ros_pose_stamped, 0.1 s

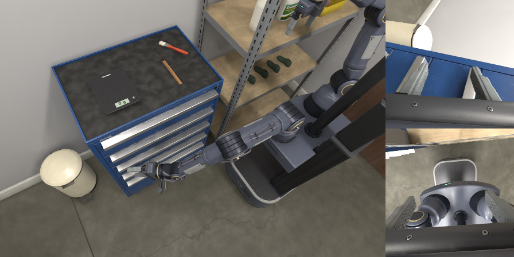R 306 41 1221, 0 0 -100, 0 -100 0, 110. L 266 877 736, 54 77 -32, 18 27 95, 67. Camera -128 889 1795, 38 -32 -87, -53 -84 8
right_pose: {position: {x: 0.3063, y: 0.0409, z: 1.2213}, orientation: {x: 1.000, y: 0.000, z: -0.001, w: 0.001}}
right_gripper: {position: 0.1100}
left_pose: {position: {x: 0.2662, y: 0.8770, z: 0.7361}, orientation: {x: 0.241, y: 0.777, z: 0.554, w: 0.179}}
left_gripper: {position: 0.0670}

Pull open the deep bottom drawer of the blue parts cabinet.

right_pose: {position: {x: 0.3061, y: 0.0410, z: 1.2213}, orientation: {x: 1.000, y: 0.000, z: -0.001, w: 0.000}}
left_pose: {position: {x: 0.2689, y: 0.8392, z: 0.6930}, orientation: {x: 0.248, y: 0.753, z: 0.568, w: 0.219}}
